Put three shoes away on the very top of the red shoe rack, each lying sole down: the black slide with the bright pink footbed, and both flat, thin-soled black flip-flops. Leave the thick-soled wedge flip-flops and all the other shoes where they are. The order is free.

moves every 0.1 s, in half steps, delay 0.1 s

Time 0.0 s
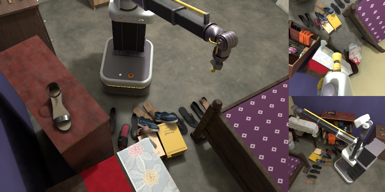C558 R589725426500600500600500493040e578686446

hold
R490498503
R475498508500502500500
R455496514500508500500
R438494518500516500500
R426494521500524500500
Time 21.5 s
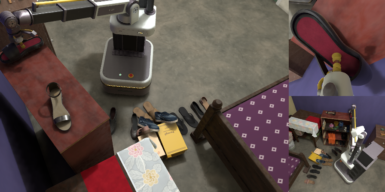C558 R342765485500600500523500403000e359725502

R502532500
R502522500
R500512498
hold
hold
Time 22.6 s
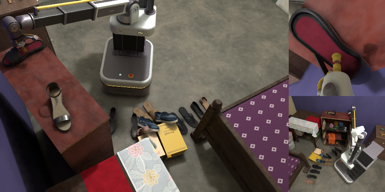C558 R342772485500600500523500403040e359732502

R506452501
R512438499
R534436499
R566446498498500500500
R595464499498500502500
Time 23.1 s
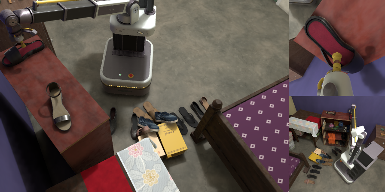C558 R345760485500600500523500403040e361721502

R610480500496500504500
R617492499496500504500
R621496499494500503500
R621500499494500503500
R620502501
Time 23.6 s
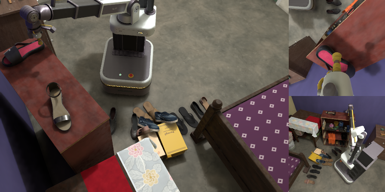C558 R372755485497600497523497403040e387718504

R620508501496500500500
R618512501
R620516503498498500500
R618520505500494498500
R616526505500492498500
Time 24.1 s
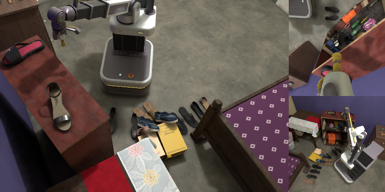C558 R402757485496600494523495403040e415721507

R616528505500490498500
R616532505500488500500
R614534507500488498500
R614536507498486498500
R614538509498484498500
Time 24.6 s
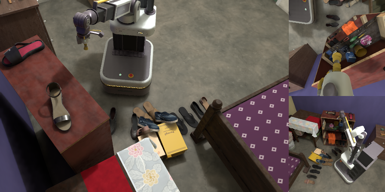C558 R431764486497600494532495405040e440728510

R612542508500480500500
R612544508500478500500
R612548508500478500500
R608548510500478498500
R608550508500476498500
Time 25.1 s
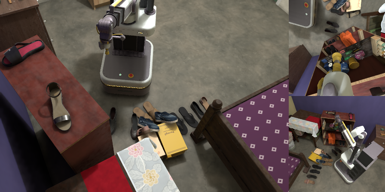C558 R460775489498600493547494412040e464738514

R608552510500474498500
R606554510500472500500
R605554512500472500500
R606554510500472500500
R606554510500472498500
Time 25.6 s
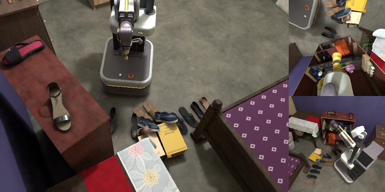C558 R487788491500600493566495425040e486749518

R604556510500470498500
R605556512502470500500
R605556512502470500500
R606556510502470500500
R604556510500470500500
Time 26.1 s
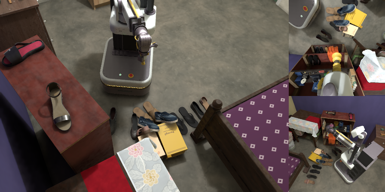C558 R514802494501600494583496444040e507761520

R606556510500468500500
R605556512502468500500
R605556512502470500500
R605556512502470500500
R606554510500470500500
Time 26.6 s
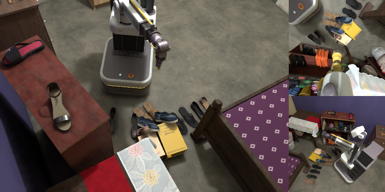C558 R540817496501600495595497468040e529773521

R606554510500472500500
R606556510502472500500
R605556512502472500500
R606556510502474500500
R605556512502476500500
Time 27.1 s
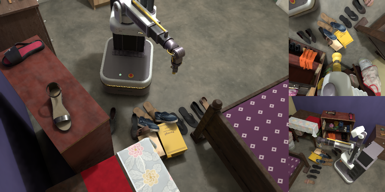C558 R567831499502600497600498492040e552784521

R604556510502476500500
R603556512502476500500
R602558510502478500500
R602562510502480500500
R598566509500482500500
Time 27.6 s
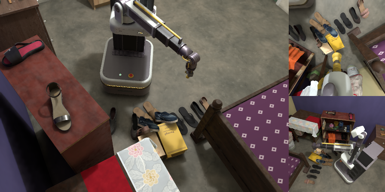C558 R593845502501600498599499513040e576796521

R595570511500482500500
R591576511502484500500
R588582508502486500500
R582588508502490500500
R570592509500492500500
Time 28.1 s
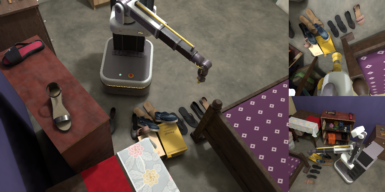C558 R617864504500600500596500528040e598812520

R562598506500494500500
R546596504500494500500
R532590503
R516574503
R508556501
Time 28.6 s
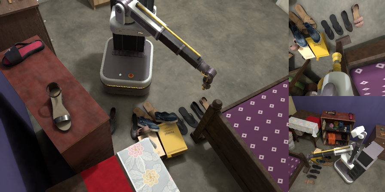C558 R631888505500600500594500533040e612833520

R502534500
hold
hold
hold
hold
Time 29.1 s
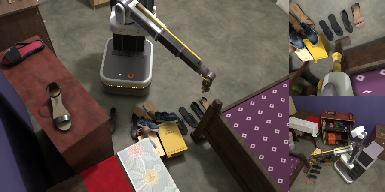C558 R632896506500600500594500533040e613840520

R500500500
R500504500
R500512500e500512500
R500522500e500522498
R500534500e500534498
R500544500e500544498
R500552500e500552498
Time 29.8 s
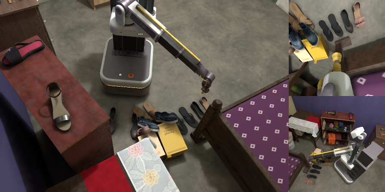C558 R632900506500600500594500533040e613845520

R500560500e500560498
R500558500e500558498
R500554500e500554498
R500548500e500548500
R500542500e500542500
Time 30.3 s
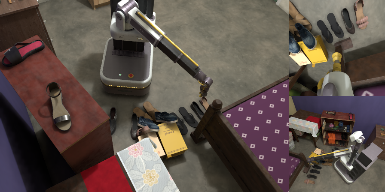C558 R632914506500600500594500533040e613859520

R500536500e500536500
R500534500e500534500
R500532500e500534500
R500536500e500538500
R500546500e500546500
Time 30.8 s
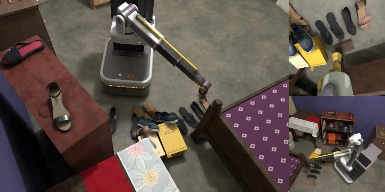C558 R632924506500600500594500533040e613868520

R500544500e500544498
R500544500e500544498
R498546500e500546500
R500548500e500548500
R500546500e500546500
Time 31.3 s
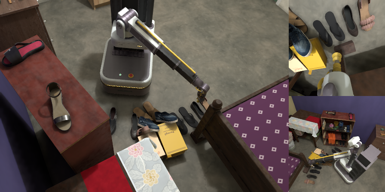C558 R632935506500600500594500533040e613880520

R500540500e502540500
R500534500e500536500
R500526500e500528500
R500518500
hold
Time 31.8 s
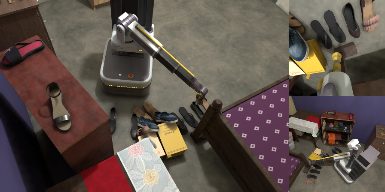C558 R632945506500600500594500533040e613890520

hold
hold
hold
hold
R500504500
R500514500e502514500
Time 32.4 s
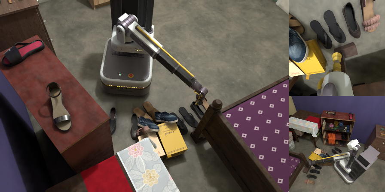C558 R632946506500600500594500533040e613891520

R500526500e500526500
R500536500e500536500
R500544500e500544500
R500558500e502556500
R500556500e502554500
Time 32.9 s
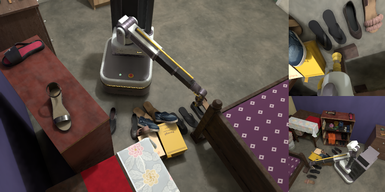C558 R632953506500600500594500533040e613898520

R500548500e500548500
R500542500e500544500
R500544500e500544500
R500542500e500544500
R500542500e500544500
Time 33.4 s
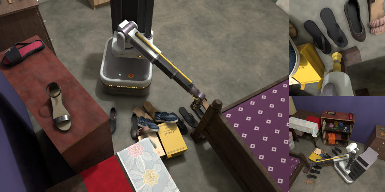C558 R632966506500600500594500533040e613910520

R500544500e500546500
R500550500e500550500
R498550500e500550500
R500550500e500550500
R500548500e500550500
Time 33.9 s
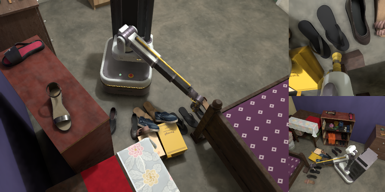C558 R632978506500600500594500533040e613922520

R500548500e500548500
R500546500e500546500
R500542500e500544500
R500544500e500544500
R500540500e500540500
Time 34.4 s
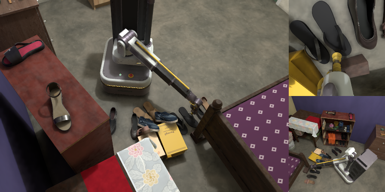C558 R632989506500600500594500533040e613934520

R500532500e502532500
R500518500e500520500
hold
hold
hold
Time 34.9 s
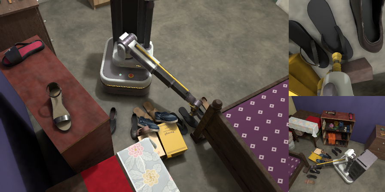C558 R632996506500600500594500533040e613941520

hold
hold
R500518500502500502500
R498534500504500502500
R498554500510500505500
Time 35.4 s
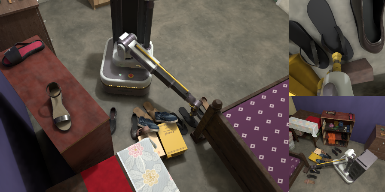C558 R632998506499600501594500533040e613941520

R498562500511500507500
R500566500509500507500
R498562502
R498552502
R498544502500500500460
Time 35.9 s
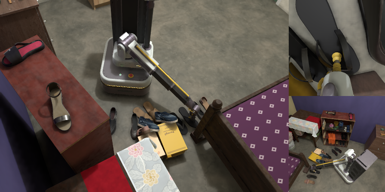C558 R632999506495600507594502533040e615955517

R500530500
R500522500
R500512500
R500508500
hold
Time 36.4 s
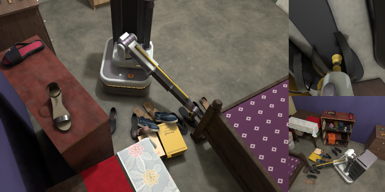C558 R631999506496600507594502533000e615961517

hold
hold
hold
hold
R500502498
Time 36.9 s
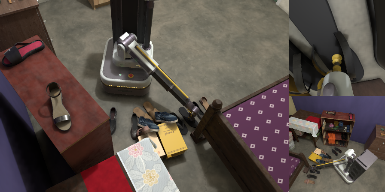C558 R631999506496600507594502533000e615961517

R500496498e502496498
R500488498e502488498
R502478500e502478498
R502472500e502472498
R500462500e500464500
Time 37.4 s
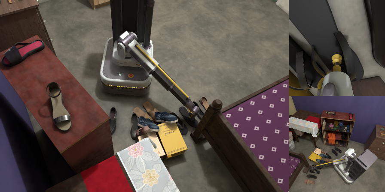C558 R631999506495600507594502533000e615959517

R500456500e500456500
R500450500e500452500
R500454500e500456500
R500462500e500462500
R500462500e502460500
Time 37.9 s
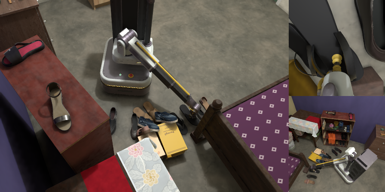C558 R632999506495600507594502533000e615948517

R500456500e500456500
R500452500e500452500
R500450500e500450500
R500450500e500450500
R500448500e500448500
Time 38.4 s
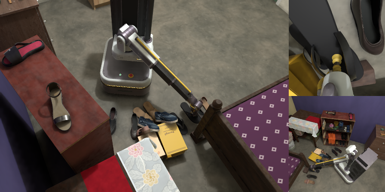C558 R632993506495600507594502533000e616937517

R500450500e500450500
R500450500e500450500
R500450500e500450500
R500450500e500450500
R500450500e500450500
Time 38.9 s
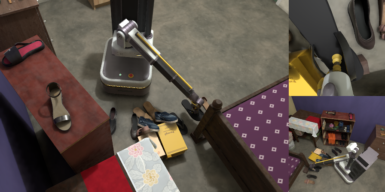C558 R632981506495600507594502533000e615925517

R500452500e500452500
R500452500e500452500
R500450500e500450500
R500448500e500450500
R500454500e500454500
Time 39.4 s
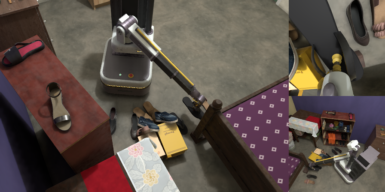C558 R632968506495600507594502533000e615912517

R500456500e500456500
R500454500e500454500
R500450500e500450500
R500452500e500452500
R500452500e500452500
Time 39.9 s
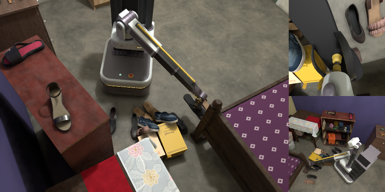C558 R632957506495600507594502533000e615901517

R500450500e500450500
R500448500e500450500
R500458500e500458500
R500456500e500456500
R500452500e500452500
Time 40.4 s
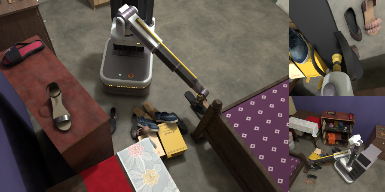C558 R632945506495600507594502533000e615889517

R498450500e500450500
R498456500e500456500
R500466500e500466500
R500462500e500462500
R500460500e500460500
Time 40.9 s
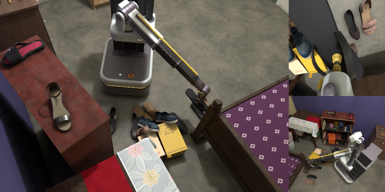C558 R631935506495600507594502533000e615878517

R500462500e500462500
R500472500e500472500
R500478500
R500484500
hold
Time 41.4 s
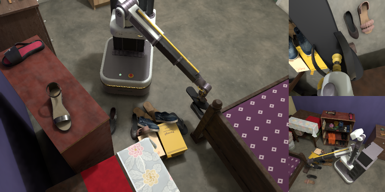C558 R631927506495600507594502533000e615870517

hold
hold
R500480500
R498458500
R490432499
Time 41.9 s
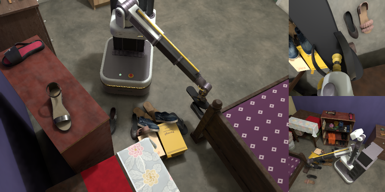C558 R631925506495600507594502533000e615868517

R480414498
R468398497500504500500
R456394498
R442394495500506502500
R436398494500508502500
